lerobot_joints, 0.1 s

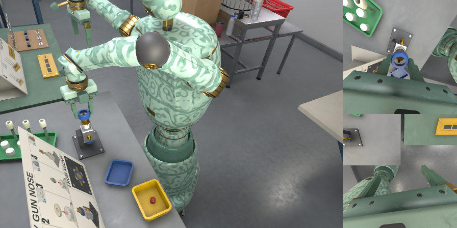R joints 154 75 -101 132 -106 141 -172, 299 -310 314, 0 1 -100, 0 -100 -1, 110. L joints 139 1 -125 92 153 -73 171, 463 -15 179, 0 0 -100, -99 12 0, 44. Torso joints 266. Base. Camera 719 691 821, -53 -53 -66, -75 65 9
{"right_j1.pos": 153.5, "right_j2.pos": 75.0, "right_j3.pos": -100.9, "right_j4.pos": 131.9, "right_j5.pos": -106.5, "right_j6.pos": 141.5, "right_j7.pos": -172.5, "right_grip.pos": 100, "left_j1.pos": 138.7, "left_j2.pos": 0.7, "left_j3.pos": -125.1, "left_j4.pos": 91.9, "left_j5.pos": 153.3, "left_j6.pos": -73.3, "left_j7.pos": 171.4, "left_grip.pos": 40, "t1.pos": 266.3, "forward.pos": 0.0, "left.pos": 0.0, "turn_left.pos": 0.0}

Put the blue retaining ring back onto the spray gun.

{"right_j1.pos": 153.5, "right_j2.pos": 75.0, "right_j3.pos": -100.9, "right_j4.pos": 131.9, "right_j5.pos": -106.5, "right_j6.pos": 141.4, "right_j7.pos": -172.5, "right_grip.pos": 100, "left_j1.pos": 138.4, "left_j2.pos": 0.6, "left_j3.pos": -125.1, "left_j4.pos": 92.0, "left_j5.pos": 153.0, "left_j6.pos": -72.9, "left_j7.pos": 171.3, "left_grip.pos": 31, "t1.pos": 266.3, "forward.pos": 0.0, "left.pos": 0.0, "turn_left.pos": 0.0}
